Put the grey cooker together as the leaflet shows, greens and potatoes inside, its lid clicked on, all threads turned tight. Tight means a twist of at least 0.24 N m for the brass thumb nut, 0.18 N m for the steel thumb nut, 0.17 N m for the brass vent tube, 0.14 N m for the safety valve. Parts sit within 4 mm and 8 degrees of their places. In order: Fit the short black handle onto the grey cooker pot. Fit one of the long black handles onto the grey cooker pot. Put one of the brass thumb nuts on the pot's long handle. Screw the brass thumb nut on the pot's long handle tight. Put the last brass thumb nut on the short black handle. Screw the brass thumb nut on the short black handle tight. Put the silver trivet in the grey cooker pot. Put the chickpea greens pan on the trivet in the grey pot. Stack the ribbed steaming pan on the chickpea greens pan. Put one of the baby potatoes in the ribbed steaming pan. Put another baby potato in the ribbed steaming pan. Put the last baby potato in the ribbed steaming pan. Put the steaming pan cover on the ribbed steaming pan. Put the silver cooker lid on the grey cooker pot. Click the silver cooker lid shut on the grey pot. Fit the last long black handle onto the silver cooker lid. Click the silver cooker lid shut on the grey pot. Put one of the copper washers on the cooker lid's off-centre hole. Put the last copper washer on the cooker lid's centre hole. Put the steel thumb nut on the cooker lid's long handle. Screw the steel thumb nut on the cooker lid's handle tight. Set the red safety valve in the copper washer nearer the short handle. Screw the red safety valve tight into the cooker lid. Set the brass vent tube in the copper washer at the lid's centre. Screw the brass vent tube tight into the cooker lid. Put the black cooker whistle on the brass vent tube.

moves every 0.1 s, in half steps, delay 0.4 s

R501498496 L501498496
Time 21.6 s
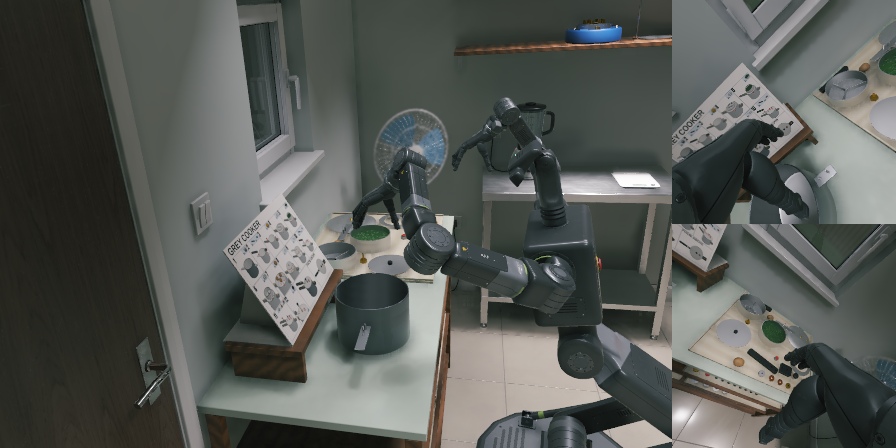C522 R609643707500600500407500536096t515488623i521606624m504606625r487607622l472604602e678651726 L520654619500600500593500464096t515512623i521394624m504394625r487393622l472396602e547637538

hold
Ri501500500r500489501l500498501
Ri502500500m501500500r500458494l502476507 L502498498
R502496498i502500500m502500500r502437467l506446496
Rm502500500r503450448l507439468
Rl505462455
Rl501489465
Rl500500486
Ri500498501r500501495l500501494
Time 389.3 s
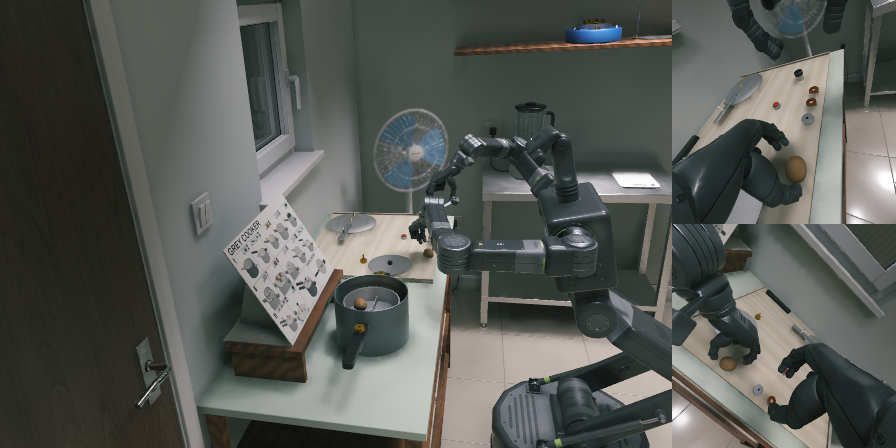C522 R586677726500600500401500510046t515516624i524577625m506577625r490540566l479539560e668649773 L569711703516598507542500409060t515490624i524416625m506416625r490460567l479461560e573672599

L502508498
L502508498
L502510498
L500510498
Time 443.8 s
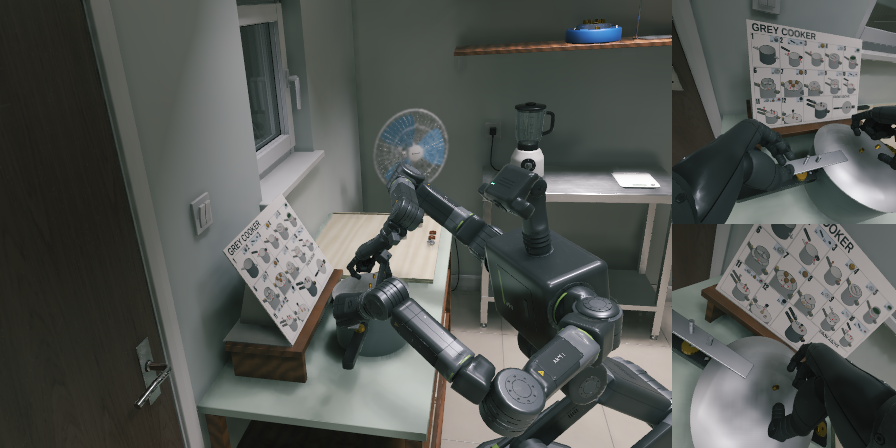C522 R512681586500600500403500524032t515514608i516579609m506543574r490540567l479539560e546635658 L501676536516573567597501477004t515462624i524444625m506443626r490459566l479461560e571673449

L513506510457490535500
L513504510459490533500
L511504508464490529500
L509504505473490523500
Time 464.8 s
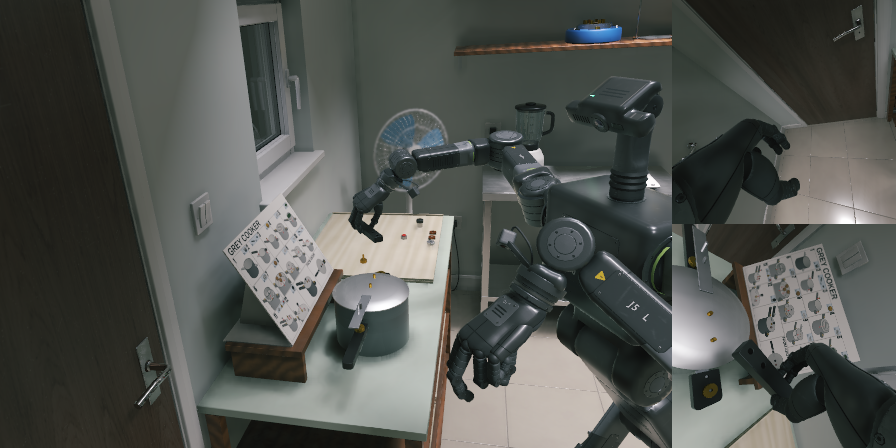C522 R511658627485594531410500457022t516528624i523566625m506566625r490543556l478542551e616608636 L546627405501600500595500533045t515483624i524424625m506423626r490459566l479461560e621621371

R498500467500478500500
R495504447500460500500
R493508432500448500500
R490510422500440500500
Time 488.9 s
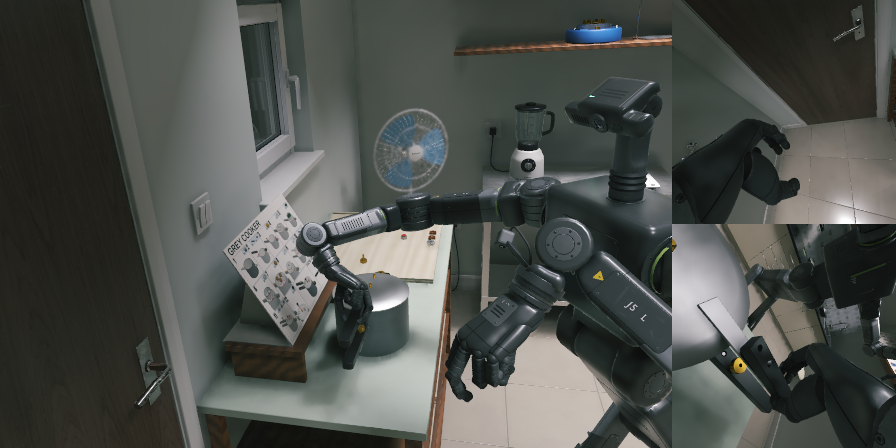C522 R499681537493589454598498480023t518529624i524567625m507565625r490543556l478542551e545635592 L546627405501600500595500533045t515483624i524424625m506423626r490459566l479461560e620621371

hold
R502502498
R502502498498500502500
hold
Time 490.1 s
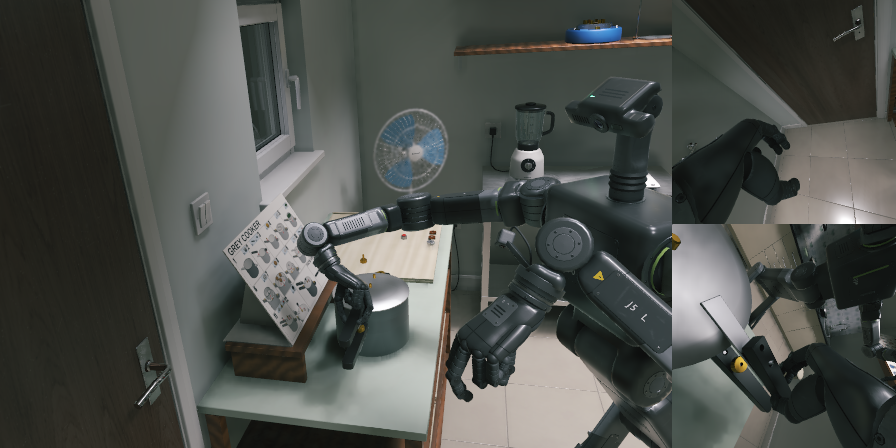C522 R499681537491588453598499480022t517529624i524567625m507566625r490543556l478542551e546635593 L546627405501600500595499533045t515483624i524424625m506423626r490459566l479461560e620621371

R500496498
R501500496
R503502496
hold
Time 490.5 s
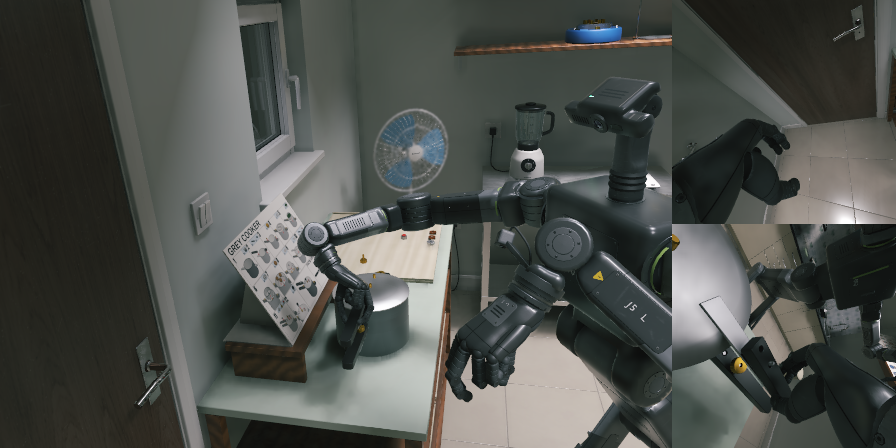C522 R499681537491588453598499481023t517528624i524567625m507565625r490543556l478542551e546635594 L546627405501600500595499532045t515483624i524424625m506423626r490459566l479461560e620621371

R501500496
hold
R501502496
hold
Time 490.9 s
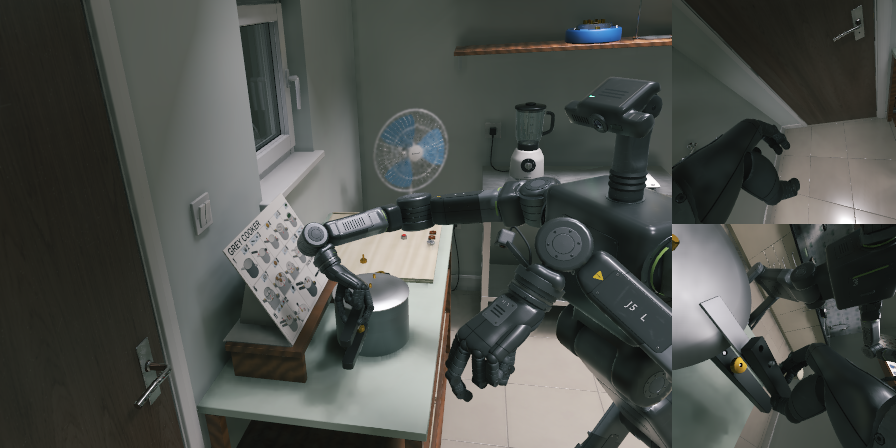C522 R499681537491588453598499480023t517529624i524567625m507565625r490543556l478542551e546635593 L546627405501600500595500532045t515483624i524424625m506423626r490459566l479461560e620621371

R501504494
hold
R499500496
hold
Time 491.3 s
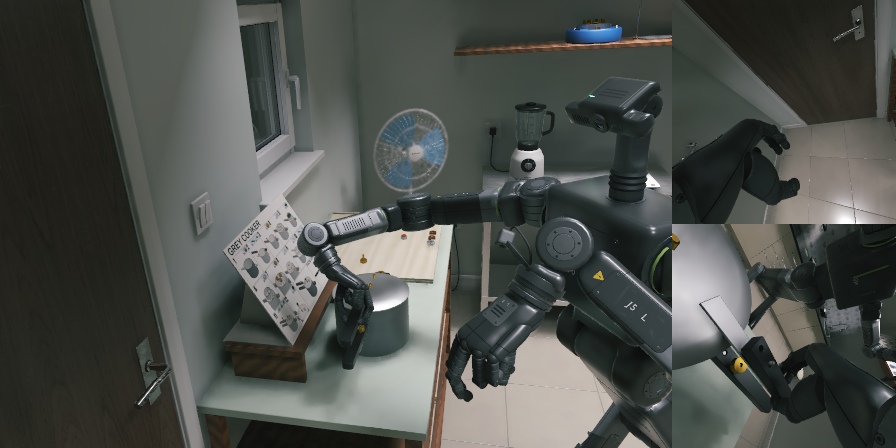C522 R499681537491588453598499480022t517529624i524567625m507566625r490543556l478542551e546635593 L546627405501600500595500533045t515483624i524424625m506423626r490459566l479461560e620621371

R501500496
R503502496t498520494m499489496
hold
hold
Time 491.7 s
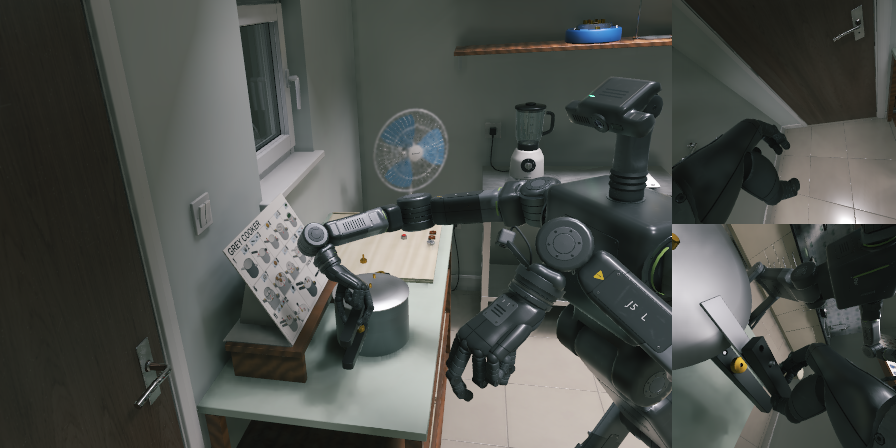C522 R499681537491588453598499480022t517529624i524567625m507566625r490543556l478542551e546635593 L546627406501600500595500532045t515483624i524424625m506423626r490459566l479461560e620621371

R501500496
R498498498
hold
R498496500
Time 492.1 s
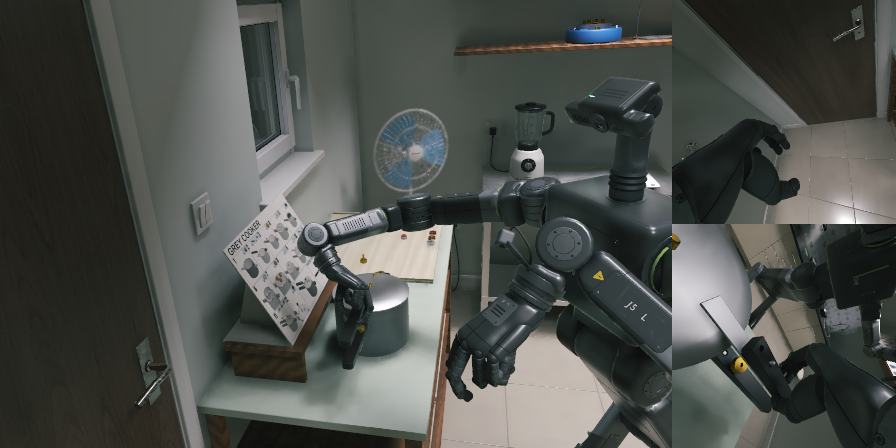C522 R499681537491588453598499480022t516529624i524567625m507566625r490543556l478542551e546635593 L546627405501600500595500532045t515483624i524424625m506423626r490459566l479461560e620621371

R502496500
R504498499
R504500499
R502500498
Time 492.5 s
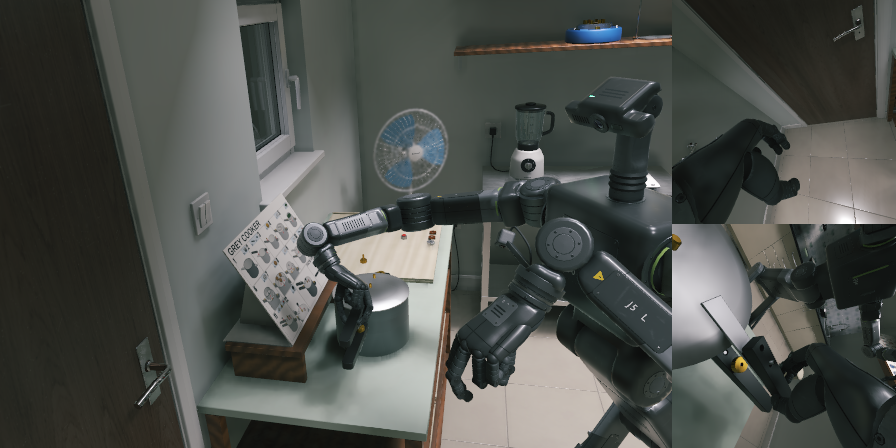C522 R498681537491588453598499480022t516529624i524567625m507566625r490543556l478542551e546635593 L546627405501600500595500533045t515483624i524424625m506423626r490459566l479461560e620621371

R503502496
hold
R500502498
R502500500
R506500501
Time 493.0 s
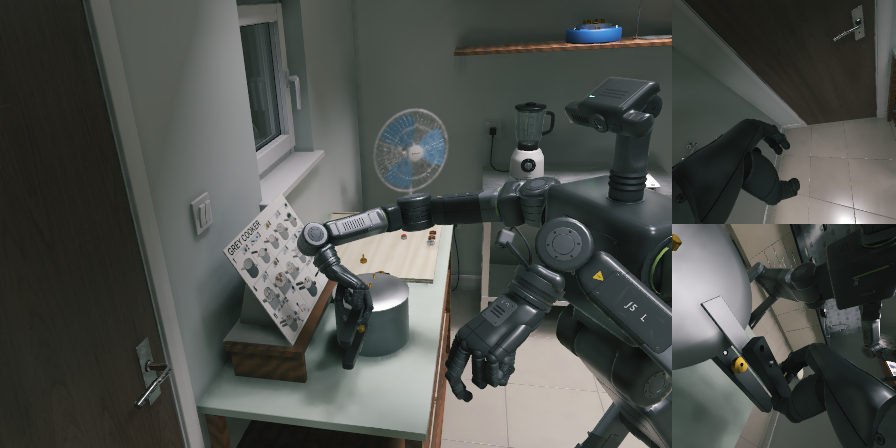C522 R499681537491588453598499480022t516529624i524567625m506566625r490543556l478542551e546635593 L546627405501600500595500533045t515483624i524424625m506423626r490459566l479461560e620621371

hold
R504496501
R504498501
R504498501
R504494501
hold
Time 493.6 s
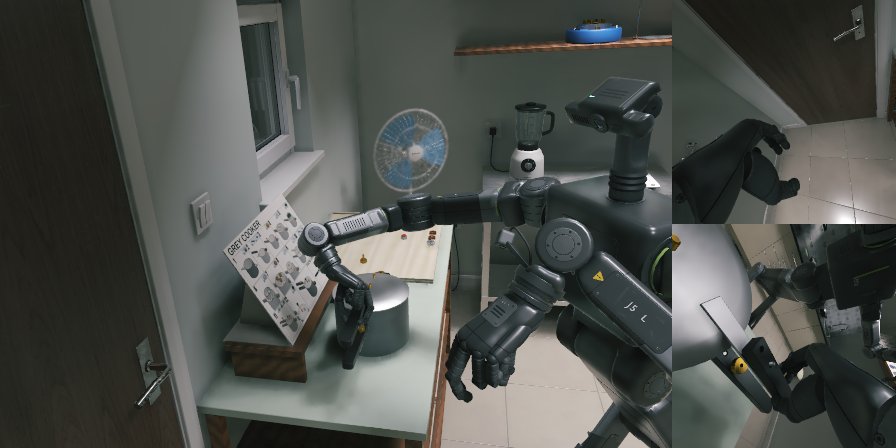C522 R499681537491588453598499480023t515529624i524567625m506566625r490543556l478542551e546636594 L546627405501600500595499533045t515483624i524424625m506423626r490459566l479461560e620621371

R502498498
R501502496
R501504496
hold
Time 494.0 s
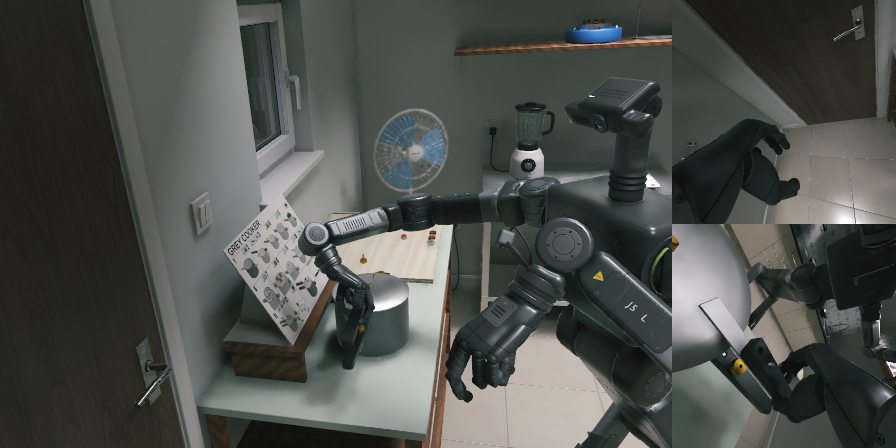C522 R499681537491588453598499480023t515529624i524567625m506566625r490543556l478542551e546636594 L546627405501600500595499533045t515483624i524424625m506423626r490459566l479461560e620621371

R501502494
R499498494
R499496494
R500498498t500520494i498489497m499488495
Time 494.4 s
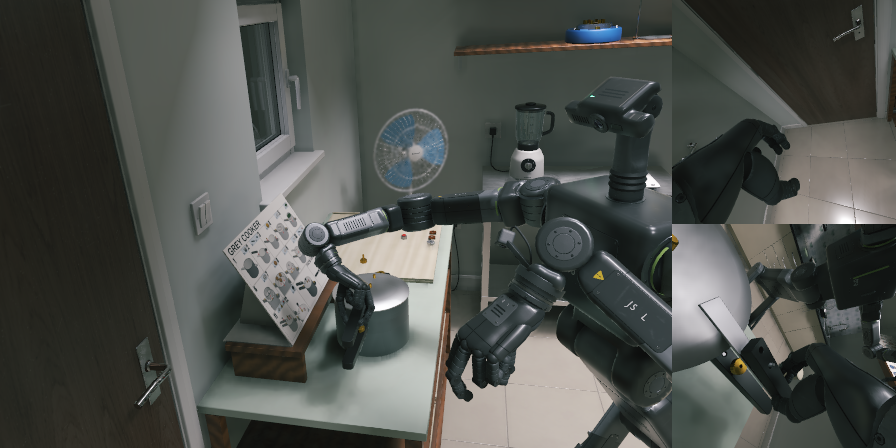C522 R499682537491588453598499480023t515529624i524567625m506566625r490543556l478542551e546636594 L546627405501600500595500532045t515483624i524424625m506423626r490459566l479461560e620621371

R502500498
R503502496
hold
R501504494
R501502494
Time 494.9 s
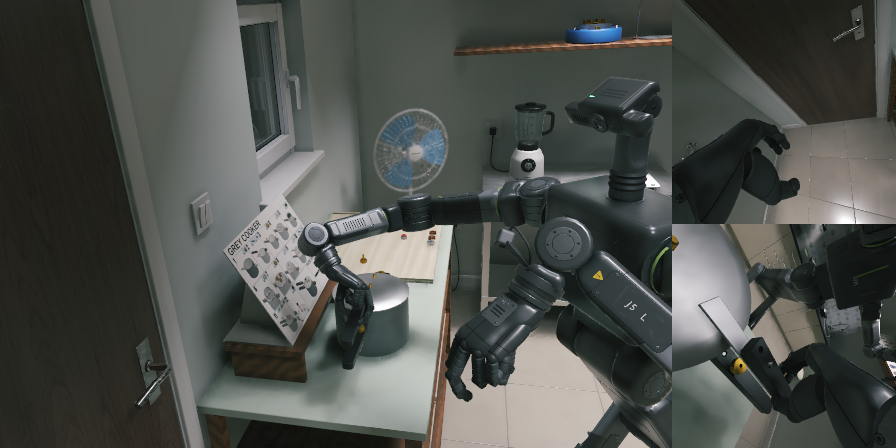C522 R499681537492588453598499480023t515529624i524567625m506566625r490543556l478542551e546636593 L546627406501600500595499532045t515483624i524424625m506423626r490459566l479461560e620621371

R499498494
hold
R501500496
hold
R503502494
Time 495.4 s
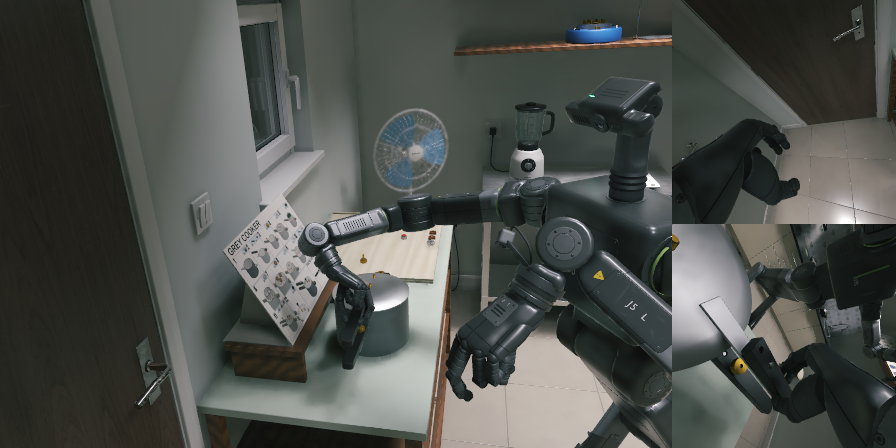C522 R499682537491588453598499480022t515529624i523567625m506566625r490543556l478542551e546636593 L546627406501600500595500532045t515483624i524424625m506423626r490459566l479461560e620621371

hold
R499500494
R497496494
R497496492
R495494493
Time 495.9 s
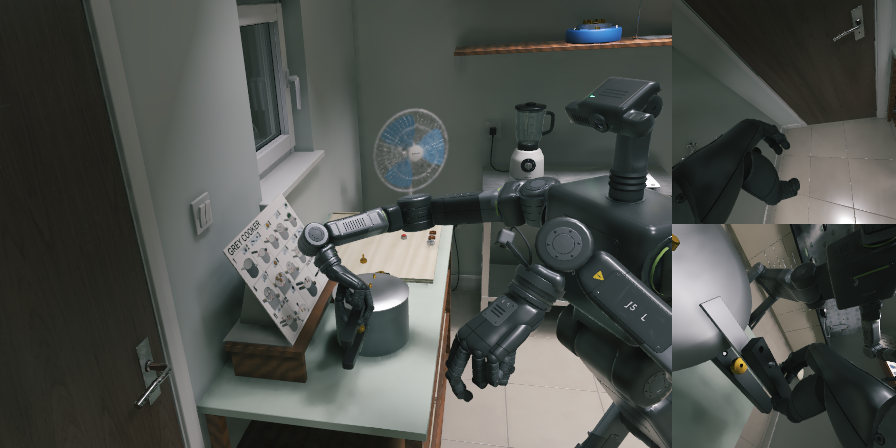C522 R499682537491588453598499480022t515529624i523567625m506566625r490543556l478542551e546636593 L546627405501600500595500533045t515483624i524424625m506423626r490459566l479461560e620621371

R501494496
R503498496
hold
R503498496
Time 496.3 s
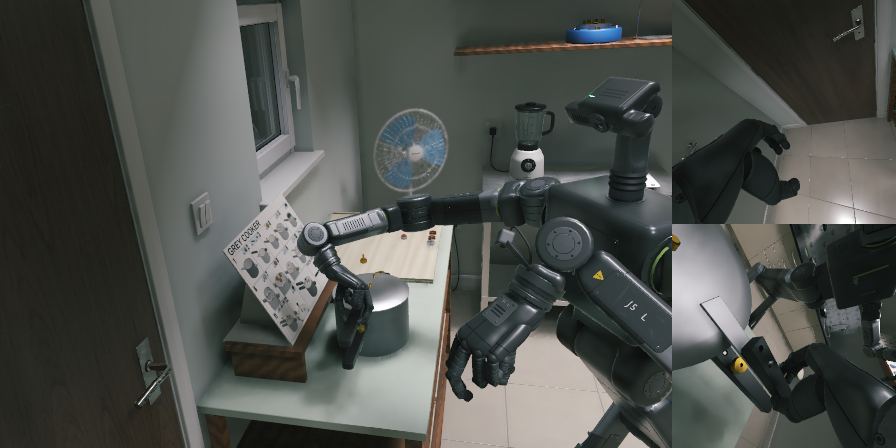C522 R499681537492588453598499480022t516529624i523567625m506566625r490543556l478542551e546636593 L546627406501600500595500533045t515483624i524424625m506423626r490459566l479461560e620621371

hold
hold
R502484498
R503472496
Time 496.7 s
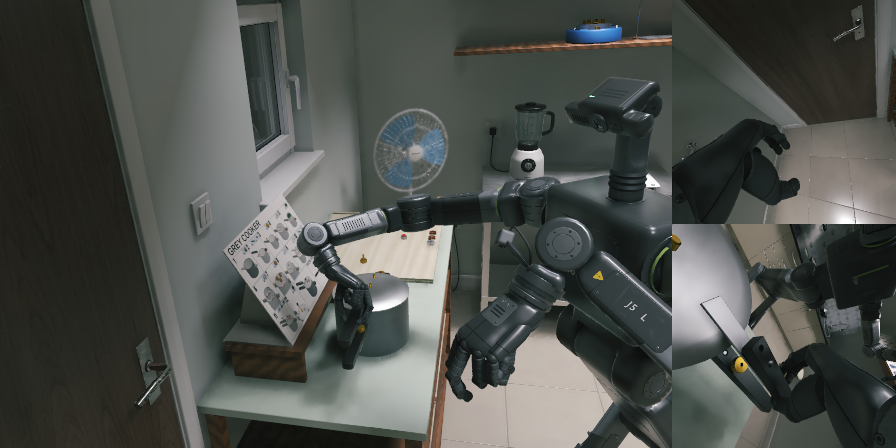C522 R499681537491588453598499480022t516529624i523567625m506566625r490543556l478542551e546636593 L546627405501600500595499533045t515483624i524424625m506423626r490459566l479461560e620621371

R503462496
R503460496
R503462496494498503500
R506468501489496505500t498520493m500490496
R506480503492496503500
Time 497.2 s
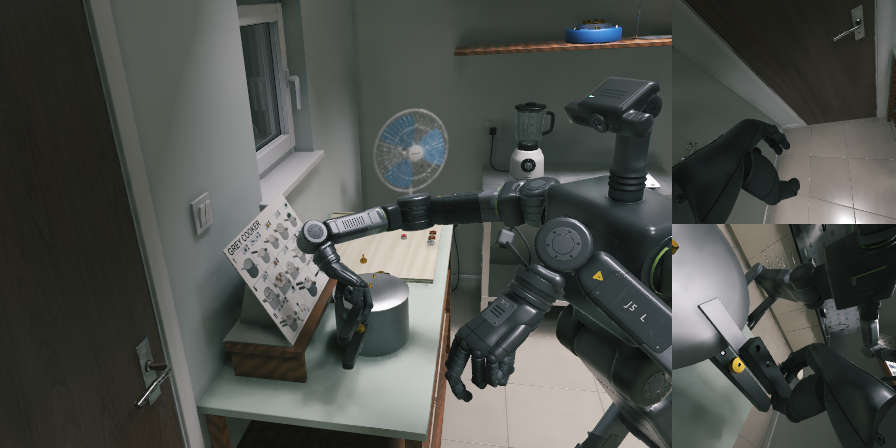C522 R499679537491588453598499480022t517529624i523567626m506566625r490543556l478542551e546635593 L546627405501600500595499533045t515483624i524424625m506423626r490459566l479461560e620621371

hold
hold
hold
hold
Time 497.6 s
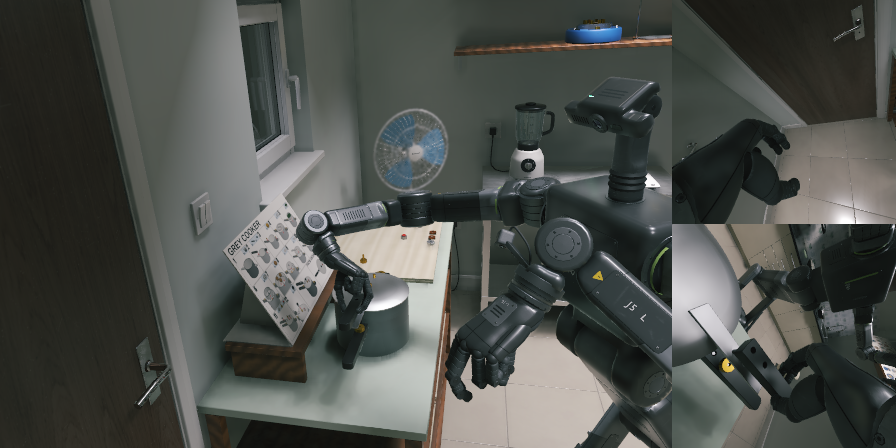C522 R499673537491586449598500482023t515528624i523566625m506566625r490543556l478542551e546633595 L546627405501600500595499533045t515483624i524424625m506423626r490459566l479461560e620621371

hold
Rt502521494i499491498m499489496
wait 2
R502498500505506497500
R502496500509514491500t503521493i499491497
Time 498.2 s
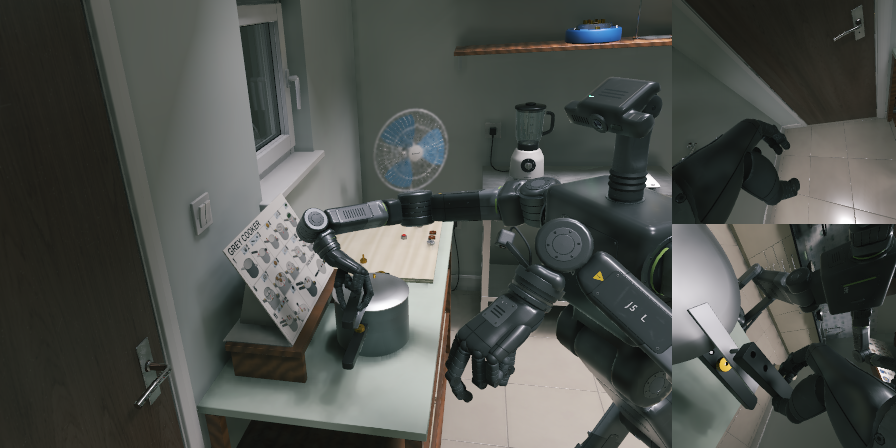C522 R499672537491585448598500483023t513528624i523565625m507566625r490543556l478542551e546633595 L546627405501600500595499533045t515483624i524424625m506423626r490459566l479461560e620621371

R500496500512516489500
R500496498511514491500
R502498498509508495500
hold
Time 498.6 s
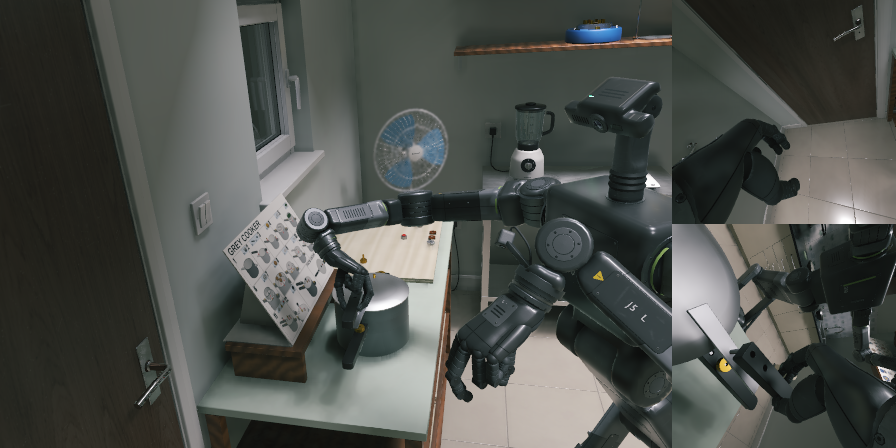C522 R499672537491586449598499481023t513528624i523565626m506566625r490543556l478542551e546633595 L546627405501600500595499533045t515483624i524424625m506423626r490459566l479461560e620621371

hold
hold
hold
hold
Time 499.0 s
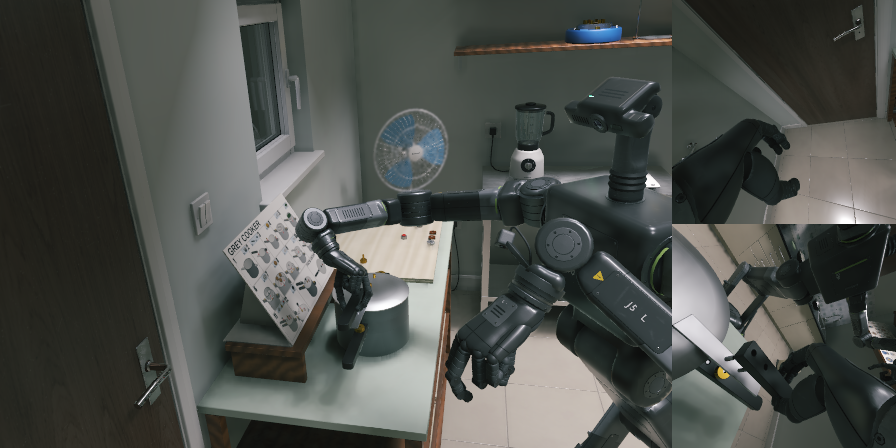C522 R499672537492590457596495472023t514528624i523566625m506566625r490543556l478542551e546633594 L546627405501600500595499533045t515483624i524424625m506423626r490459566l479461560e620621371

hold
hold
Rt503521493
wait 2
R502500500
R502504500498496500500
R500508500
R502508500
